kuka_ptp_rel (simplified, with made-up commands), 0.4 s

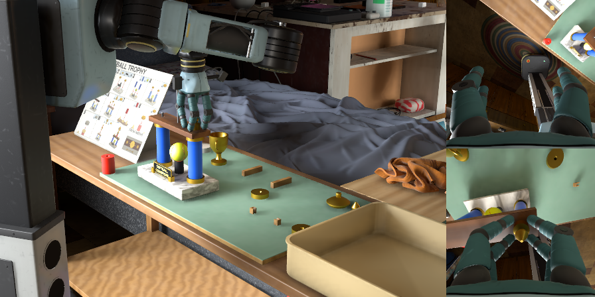R joints 64 61 -75 124 75 -91 -165, 387 -209 196, 0 -1 -100, -70 -72 1, 19, tips 18 -17 131, 19 18 131, -19 18 131, -19 -18 131. L joints 124 58 -98 109 -65 104 -37, 410 237 443, 0 0 -100, 0 -100 0, 112, tips 19 66 131, 19 -66 131, -19 -66 131, -19 66 131. Torso joints 778. Base. Camera -1089 -791 654, 90 31 -31, 32 -95 0

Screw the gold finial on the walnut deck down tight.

R: GRIP(2.3)
R: SET_thumb({thumb_x 0.0, thumb_y 10.0, thumb_z 0.1})
R: SET_index({index_x 0.0, index_y -9.7, index_z 0.6})
R: SET_middle({middle_x 0.0, middle_y -8.3, middle_z 0.7})
R: SET_ring({ring_x 0.0, ring_y 9.4, ring_z 0.0})
